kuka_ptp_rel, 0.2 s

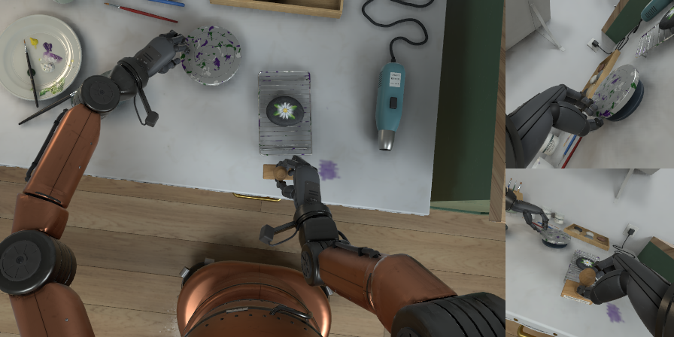R joints -19 53 -9 129 3 -50 23, 474 2 95, 21 47 -86, 97 -17 14, 9, tips 12 28 104, 18 50 106, 3 49 104, -11 44 103. L joints 46 90 66 53 -35 25 -70, 700 236 44, 36 -25 -90, -74 52 -44, 14, tips 13 -26 104, 18 -53 105, 4 -52 105, -11 -53 102. Torso joints 103. Camera 404 52 922, 9 1 -100, 12 -99 0

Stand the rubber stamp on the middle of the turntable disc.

R: PTP_REL {A1 -0.47, A2 -1.03, A3 0.03, A4 -0.17, A5 0.52, A6 1.24, A7 -0.25}
R: GRIP(0.0)
